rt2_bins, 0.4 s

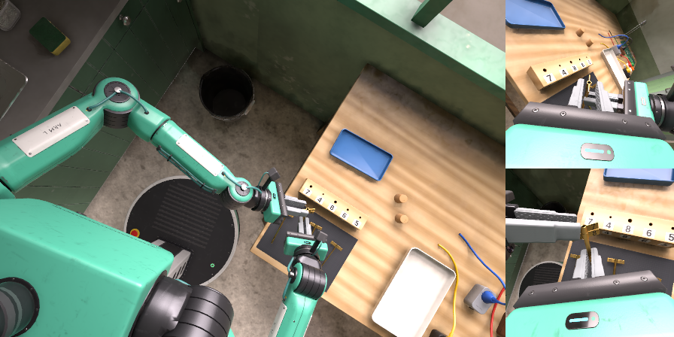R 297 -431 87, 59 14 -79, 22 -98 -1, 7. L 333 -406 130, 15 -90 -40, -70 -38 60, 22. Camera 324 -252 1017, 7 2 -100, 37 -93 0

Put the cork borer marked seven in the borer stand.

0 128 128 128 128 128 128 255 128 128 128 128 128 128 255
